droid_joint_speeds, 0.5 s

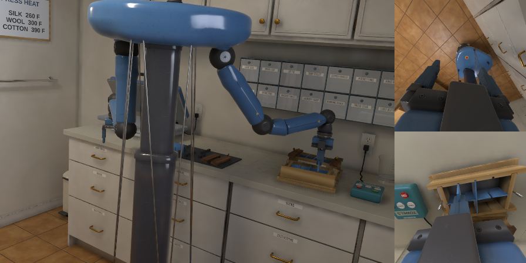R joints 72 31 75 0 -106 125, 246 -725 126, 0 0 -100, 30 95 0, 3. L joints 30 -14 127 0 -113 -15, 300 342 92, 0 0 -100, 26 -97 0, 94. Torso joints 824. Base. Camera -1530 -348 591, 97 13 -21, 15 -99 9

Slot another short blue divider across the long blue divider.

[0.00, -0.01, -0.04, 0.00, 0.04, 0.00, 1.00, 0.00, 0.00, 0.00, 0.00, 0.00, 0.00, 0.00, 0.000, 0.000, 0.000, 0.000]
